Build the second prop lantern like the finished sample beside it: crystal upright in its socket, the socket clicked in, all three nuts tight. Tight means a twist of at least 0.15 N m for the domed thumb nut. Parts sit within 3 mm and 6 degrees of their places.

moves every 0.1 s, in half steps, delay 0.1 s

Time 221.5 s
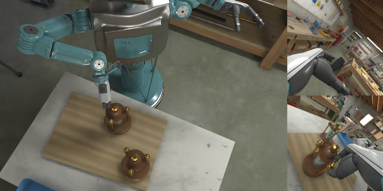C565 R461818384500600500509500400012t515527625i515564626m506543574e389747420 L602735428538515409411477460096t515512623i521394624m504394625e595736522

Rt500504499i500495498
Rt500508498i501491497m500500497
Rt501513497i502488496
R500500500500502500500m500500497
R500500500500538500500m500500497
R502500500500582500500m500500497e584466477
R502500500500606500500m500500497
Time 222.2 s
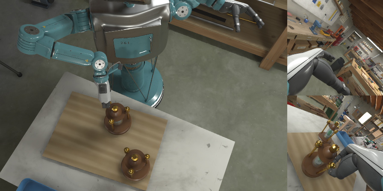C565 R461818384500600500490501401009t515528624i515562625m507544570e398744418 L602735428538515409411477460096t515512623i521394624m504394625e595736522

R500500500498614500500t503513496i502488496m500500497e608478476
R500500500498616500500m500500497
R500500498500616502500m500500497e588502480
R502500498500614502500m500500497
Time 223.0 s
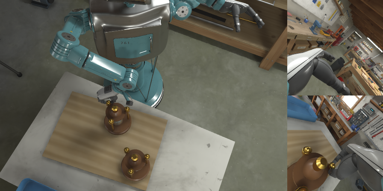C565 R461818384500600500400500507009t513528624i516561625m507544564e426745410 L602735428538515409411477460096t515512623i521394624m504394625e595736522

R500498496498546500500
Re517492508
R495500494500504500500
hold
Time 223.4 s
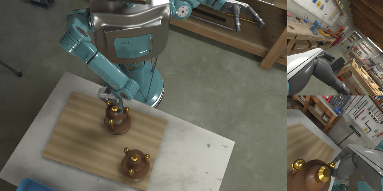C565 R461818384500600500409500542010t514529624i515562625m507545563e436739415 L602735428538515409411477460096t515512623i521394624m504394625e595736522

hold
R498500496t503509498i501492498
R500500496500498500500t501502500i500498500
R500500496500490500500t500499500i500501500
R498500496500480500500t500498500i500501500e488502497
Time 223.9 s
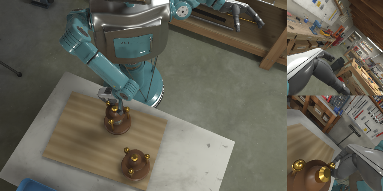C565 R461818384499600501409499541011t514528624i515563626m507545563e436739415 L602735428538515409411477460096t515512623i521394624m504394625e595736522

R498500496500448498500t500498500i500501500e465508490
R498502496500416498500t500498500i500502500e451502493
R500500498500402498500t500497500i500503500e445498498
R500498500498400500500t501498500i500504499m500500502
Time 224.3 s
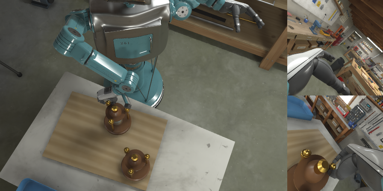C565 R461818384500600500401500488015t513525624i515566626m507545563e427740414 L602735428538515409411477460096t515512623i521394624m504394625e595736522

R500500500498398500500t501500500m500499505
R502500500500404500500m500500506
R500500500500440500500m499500506
R500500500t501500500m500500502
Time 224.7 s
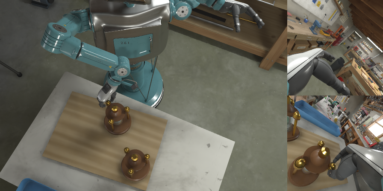C565 R461818384500600500427500431016t514525624i515569625m507544569e416738416 L602735428538515409411477460096t515512623i521394624m504394625e595736522

Rm500500502
Rm500500502
Rt500502500i500498500m500500504
Rt500504500i500496500
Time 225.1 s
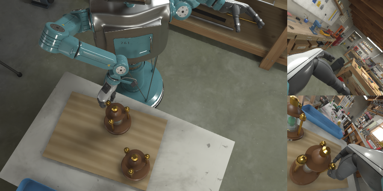C565 R461818384500600500428500431016t515525624i515569625m506544572e416738416 L602735428538515409411477460096t515512623i521394624m504394625e595736522

hold
Rt500504500i500496500
Rt500499500i500496500
Rt500498500i500496500
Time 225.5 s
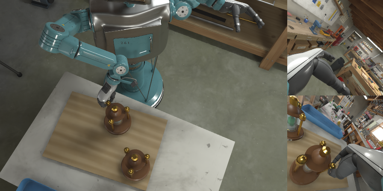C565 R461818384500600500428500431012t515527624i515564625m507544574e416738416 L602735428538515409411477460096t515512623i521394624m504394625e595736522

Ri500498500
Rt501506499i501497499
Rt501511498i501492498m500500497
Rt501514496i502489496
R500500500500506500500t501513497m500500497
R500500500500544500500i502488496m500500497
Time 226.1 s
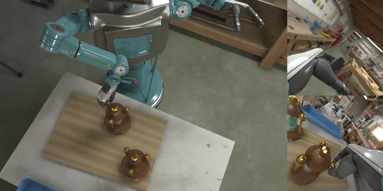C565 R461818384500600500427500432009t515529624i516562625m507544571e416738416 L602735428538515409411477460096t515512623i521394624m504394625e595736522

R500500500500584500500m500500497
R500500500500604500500m500500497e563514485
R500500500500608500500t502513497m500500497
R500500500500604500500e541520485
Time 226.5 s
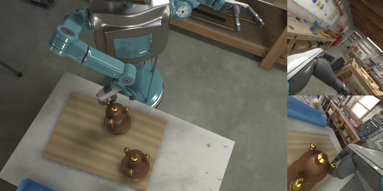C565 R461818384500600500401500485009t514529624i516562625m507544568e425740413 L602735428538515409411477460096t515512623i521394624m504394625e595736522

R498500502502596502500m500500497e557492510
R500500500500566502500e555478522
R502498500498528500500t504513497i501489497m500500497
R500500500
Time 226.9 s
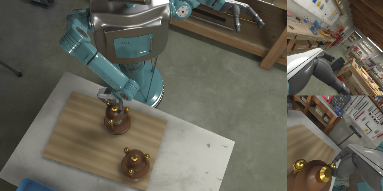C565 R461818384499600500409499542009t513530624i516562625m507544565e435740414 L602735428538515409411477460096t515512623i521394624m504394625e595736522

hold
Rt503511497i501490497m500501499
R498500500t501504499i500496499m500501500
R498500500500498500500t500499500i501500500m500500501
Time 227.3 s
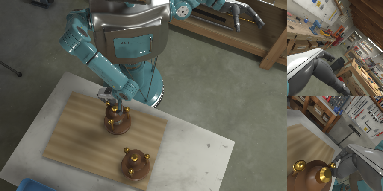C565 R461818384500600500409500542010t514529624i515563625m507545563e436739415 L602735428538515409411477460096t515512623i521394624m504394625e595736522

R498500500500492500500t500499500i500501500
R498500498500484500500t500499500i500502500
R498500498502458500500t500498500i500503500e471508491
R500500500500428500500t500497500i500504500e457504493
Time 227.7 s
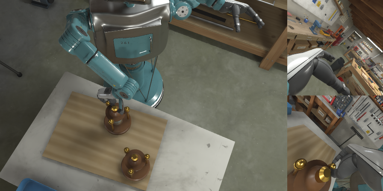C565 R460818384500600500406500533013t514527625i515564625m507544564e435739415 L602735428538515409411477460096t515512623i521394624m504394625e595736522

R498500500500410500500e449502496
R500500500500406500500
R502500500500406500500t500499499
R502500498500406500500m500500501
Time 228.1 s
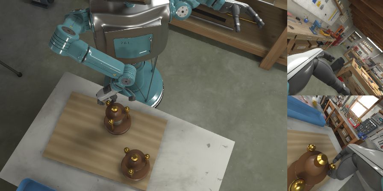C565 R460818384500600500405500469017t514524625i515568625m507544564e425739414 L602735428538515409411477460096t515512623i521394624m504394625e595736522

R500500500500406500500t501500500m500499504
R500500500500406498500t501501500i500501500m499500506
R500500500500406498500m499500506
R500500500500408500500m500500506e402534509
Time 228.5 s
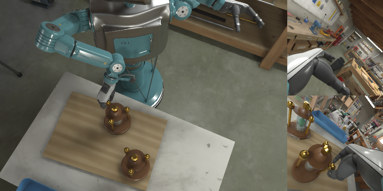C565 R461818383500600500447500415017t515524624i516568625m506544569e412738417 L602735428538515408411477460096t515512623i521394624m504394625e595736522

R500500500500438500500m500499504
R500500498500476500500m500500502
Rm500500501
hold
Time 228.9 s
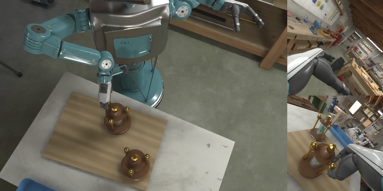C565 R461818383500600500482500402017t515524624i516569625m506543573e398743418 L602735428538515409411477460096t515512623i521394624m504394625e595736522

R498500500i499499500m500500501
Rt500504500i499496500
hold
Ri500495500
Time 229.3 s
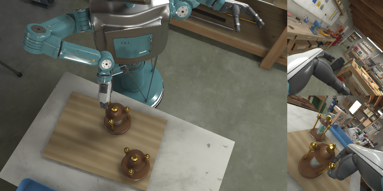C565 R461818383500600500481500402013t515526624i515566625m506543574e398743418 L602735428538515409411477460096t515512623i521394624m504394625e595736522

Rt500498500i500495500
Ri500495500
Ri501495500
Rt501503500i501497499
Rt501511498i502490497m500500498
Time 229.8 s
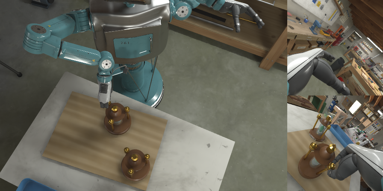C565 R461818383500600500481500402013t515525624i515562626m506543574e398743418 L602735428538515409411477460096t515512623i521394624m504394625e595736522

Rt501515497i502487495m500500497
Rm500500497
R502502500t500509498i501491497m500500497
R500506500t500508498m500500497
R500506500500510500500t501509498i502490497m500500497
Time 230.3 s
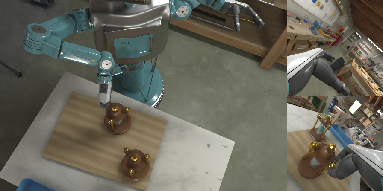C565 R461818383500600500481500402010t515527624i515561625m507544570e398743418 L602735428538515409411477460096t515512623i521394624m504394625e595736522

R500504502500522500500t501511497i502488496m500500497
R500504500500530500500t501514497i502487496m500500497
R500504500500532500500t502515496i502485495m500500497
R500504500500532500500t504517495i503483494m500500497
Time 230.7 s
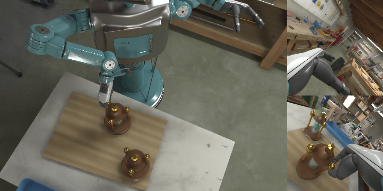C565 R461818383500600499466500406009t513528624i516560625m507544567e401742417 L602735428538515409411477460096t515512623i521394624m504394625e595736522

R500504500500532500500t505519494i503481493m500500497
R500504502502534500500m500501498
R500504502502532500500t507519494i502482493
R500504500500522500500t507518495m500501499
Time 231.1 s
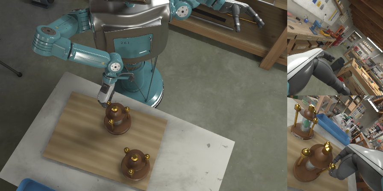C565 R461818383500600500445500417009t512528624i516560625m507544563e407742415 L602735428538515409411477460096t515512623i521394624m504394625e595736522

hold
hold
hold
R502504500502516502500
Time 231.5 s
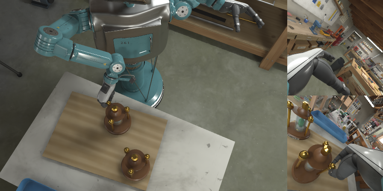C565 R461818383500600499439500421009t513528624i516560625m507545563e410742414 L602735428538515409411477460096t515512623i521394624m504394625e595736522

R502504500502530502500
R502504500500536500500e532498494
R502504500500536500500t507519495i503483494
R502504500500536500500
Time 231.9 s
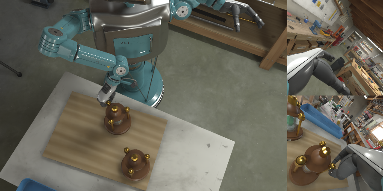C565 R461818383500600500423500437009t512528624i516560625m507545563e416741413 L602735428538515409411477460096t515512623i521394624m504394625e595736522

R502504500500536500500
R502504500500536500500
R502504498500534500500t509518494
R500504498500522500500
